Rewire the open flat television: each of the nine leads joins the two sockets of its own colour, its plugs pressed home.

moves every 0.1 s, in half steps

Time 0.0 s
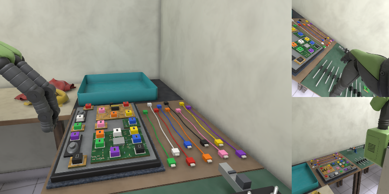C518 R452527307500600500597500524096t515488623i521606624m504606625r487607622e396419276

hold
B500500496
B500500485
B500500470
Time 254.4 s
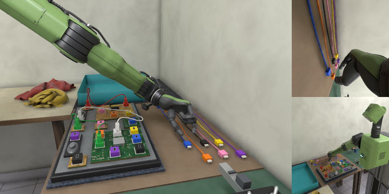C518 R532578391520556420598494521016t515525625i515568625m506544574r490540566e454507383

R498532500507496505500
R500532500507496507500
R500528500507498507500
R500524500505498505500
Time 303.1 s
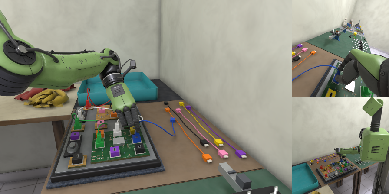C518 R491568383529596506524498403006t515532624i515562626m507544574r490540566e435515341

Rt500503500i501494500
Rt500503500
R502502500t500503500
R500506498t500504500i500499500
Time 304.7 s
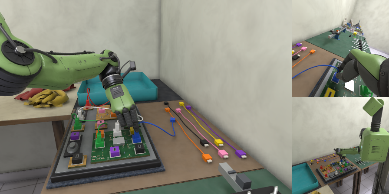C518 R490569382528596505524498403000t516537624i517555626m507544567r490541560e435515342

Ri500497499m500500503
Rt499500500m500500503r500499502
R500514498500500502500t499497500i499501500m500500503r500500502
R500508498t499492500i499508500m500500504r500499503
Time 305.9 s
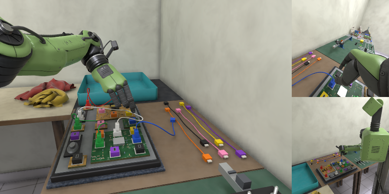C518 R486549381537592513545494411017t515525624i515569625m507544574r490541566e438507328

R498438502496474487500
R511458504498486489500
R511480504
R506494501
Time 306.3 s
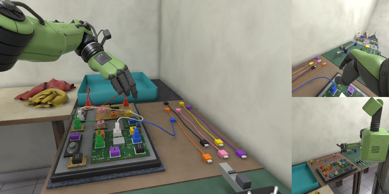C518 R488542382542590515553489416016t515526624i515569625m507544574r490541566e443500324

R500500500500500500500
hold
R500500500
hold
hold
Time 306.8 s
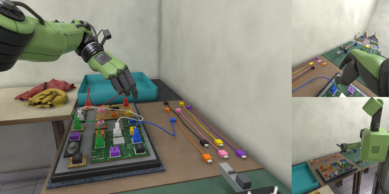C518 R488542382542590515553489416016t515526624i515569625m507544574r490541566e443500324

hold
R500500498
hold
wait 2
B500500505
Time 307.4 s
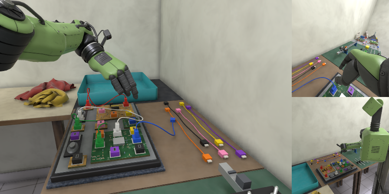C518 R488542382542590515553489416016t515526624i515569625m507544574r490541566e443499324

R500500500 B500500519
R500500502 B500500537
B500500551
R499500504 B500500556
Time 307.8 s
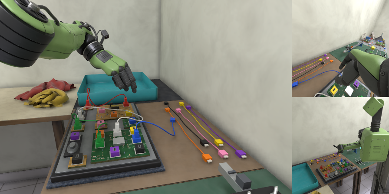C518 R486542395540590519561489421016t515526624i515569625m507544574r490541566e447500333

B500500551
B500500538
B500500519
R500500498
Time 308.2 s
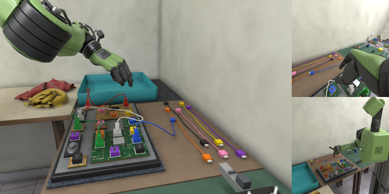C518 R481542412538590523570489429016t515526624i515569625m507544574r490541566e450500346

R500500498
hold
hold
hold
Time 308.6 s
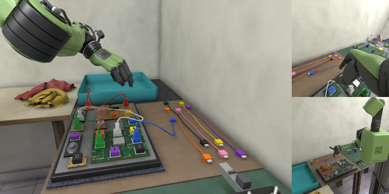C518 R481542411538590523569489429016t515526624i515569625m507544574r490541566e450500345

R521514506498492498500
R545528510498480498500
R565538513497464495500
R573544515494450497500
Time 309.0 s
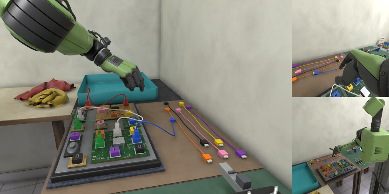C518 R492548414535589528582486444015t515526624i515569625m507544574r490541566e452495343

R571542514494444497500
R565538513494442499500
R559534512496444501500
R557534512501448504500
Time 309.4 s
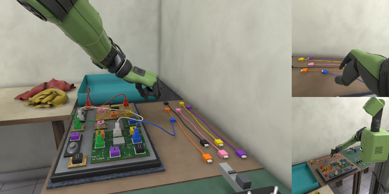C518 R505557417521591537597485482015t515526624i515569625m507544574r490541566e459482340

R557534512509458508500
R557534510516466511500
R559538510528480513500
R559544508536492512500
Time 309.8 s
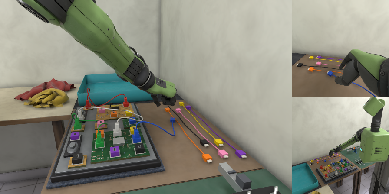C518 R517565419504585553600494501015t515526624i515569625m507544574r490541566e459483341

R552548507537504511500
R539550509533512510500
R523548508525516508500
R511540506515514507500
